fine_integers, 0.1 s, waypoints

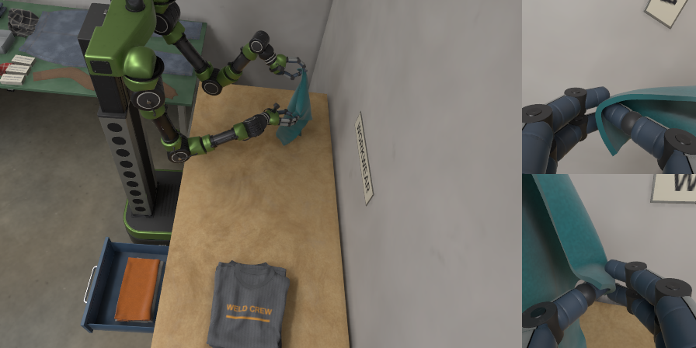R 694 -12 1104, 98 18 -14, 19 -98 9, 0, tips 0 -7 146, 12 5 148, -12 4 147. L 702 89 1299, 98 -7 -17, -18 -35 -92, 0, tips 0 3 141, 12 -8 145, -12 -6 144. Base. Camera 383 -1261 2432, 9 56 -82, 99 -1 10
69363,-1237,110436,-23031,-3093,-20266,0,0,-673,14559,1152,523,14767,-1151,425,14669,70248,8939,129850,-16010,11774,-14183,0,0,343,14102,1151,-814,14463,-1152,-636,14435,0,0,0

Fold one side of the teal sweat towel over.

70228,-5612,112093,-24120,-4470,-19881,0,0,2200,12774,1151,-1914,13323,-1152,-1786,13350,71295,8575,129501,-17300,11430,-14721,0,0,-1296,13118,1151,750,13725,-1152,862,13701,47,39,0
